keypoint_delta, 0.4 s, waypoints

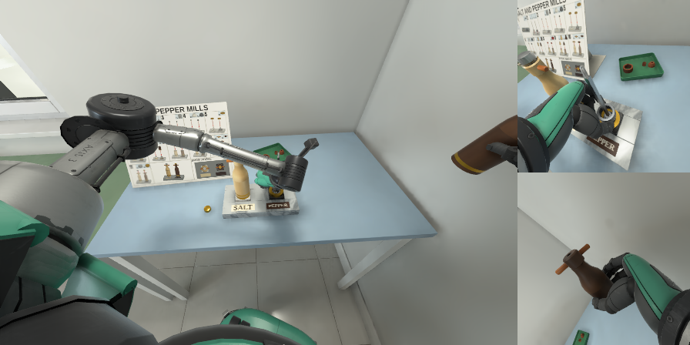R 414 177 239, -40 14 90, 91 0 41, 47, tips 14 14 124, 21 75 125, 5 76 125, -13 73 121, -28 90 109. L 48 436 395, 25 93 27, 73 0 -68, 21, tips 15 -22 124, 15 -71 125, 6 -45 63, -10 -43 56, -22 -42 51. Base. Head 21 40. Camera 529, -2 70 71, 100 3 0

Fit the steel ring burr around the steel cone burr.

R500500500513499506486499494t501518497i500489498m500495499r500498499l500500500 L500508501489501511512501490t502488498i502512498m500500500r500501500l501501501 E500500
